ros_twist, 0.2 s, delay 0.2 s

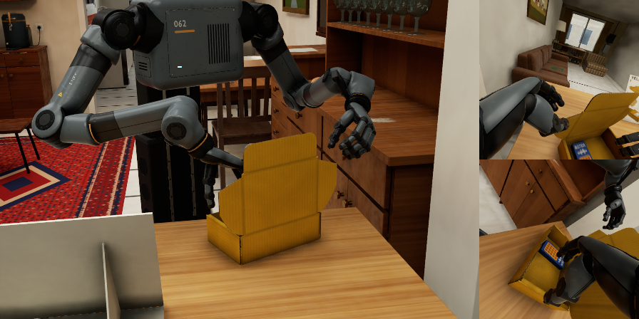R 413 -109 123, 19 -1 -98, 8 100 0, 76, tips 17 1 124, 28 93 125, 6 93 125, -17 93 121. L 513 145 231, 0 -79 -62, -100 2 -2, 25, tips 17 -26 124, 25 -68 124, 6 -68 125, -15 -68 121. Base. Camera 1414 -721 589, -80 52 -30, 55 84 -3

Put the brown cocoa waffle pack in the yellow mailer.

right_twist: {linear: {x: -0.003, y: -0.236, z: 0.011}, angular: {x: -0.02, y: -0.04, z: -0.10}}
right_gripper: {position: 0.076}
right_thumb: {thumb_x: 0.000, thumb_y: 0.000, thumb_z: 0.000}
right_index: {index_x: 0.000, index_y: 0.000, index_z: 0.000}
right_middle: {middle_x: 0.000, middle_y: 0.000, middle_z: 0.000}
right_ring: {ring_x: 0.000, ring_y: 0.000, ring_z: 0.000}
left_twist: {linear: {x: 0.000, y: 0.000, z: 0.000}, angular: {x: 0.00, y: 0.00, z: 0.00}}
left_gripper: {position: 0.025}
left_thumb: {thumb_x: 0.000, thumb_y: 0.000, thumb_z: 0.000}
left_index: {index_x: 0.000, index_y: 0.000, index_z: 0.000}
left_middle: {middle_x: 0.000, middle_y: 0.000, middle_z: 0.000}
left_ring: {ring_x: 0.000, ring_y: 0.000, ring_z: 0.000}
cmd_vel: {linear: {x: 0.000, y: 0.000}, angular: {z: 0.00}}
